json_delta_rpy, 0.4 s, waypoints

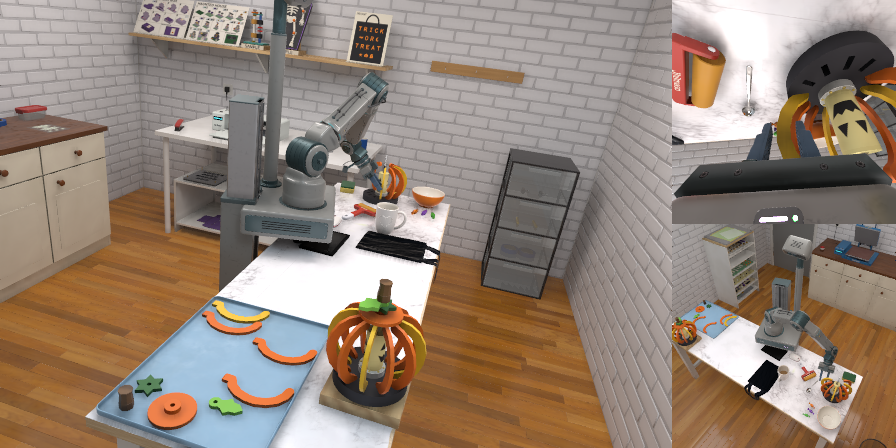R 364 470 95, 65 -3 -76, 11 99 5, 33. Base. Camera 137 -1582 738, 3 92 -38, 99 2 11

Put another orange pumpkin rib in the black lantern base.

{"arm": {"position": {"x": -3.3, "y": -0.7, "z": 0.6}, "rotation": {"roll": 0.0, "pitch": 0.2, "yaw": 0.2}}, "base": {"forward": 0.0, "left": 0.0, "turn_left": -0.1}}
